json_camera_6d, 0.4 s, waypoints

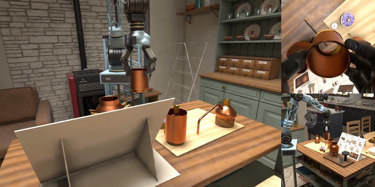R -8 -102 792, 4 96 28, 97 3 -23, 78, tips 0 -51 176, 30 41 178, 0 50 178, -30 40 178. Camera 436, -3 -96 -28
{"arm": {"position": [-0.008, -0.102, 0.792], "rotation": [0.223, -0.284, 0.932, 0.974, 0.026, -0.225], "gripper": 0.078, "thumb": [0.000, -0.051, 0.176], "index": [0.030, 0.041, 0.178], "middle": [0.000, 0.050, 0.178], "ring": [-0.030, 0.040, 0.178]}}

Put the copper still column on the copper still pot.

{"arm": {"position": [-0.118, -0.101, 0.728], "rotation": [0.232, -0.275, 0.933, 0.972, 0.028, -0.233], "gripper": 0.063, "thumb": [0.000, -0.035, 0.174], "index": [0.030, 0.033, 0.177], "middle": [0.000, 0.038, 0.177], "ring": [-0.030, 0.033, 0.177]}}
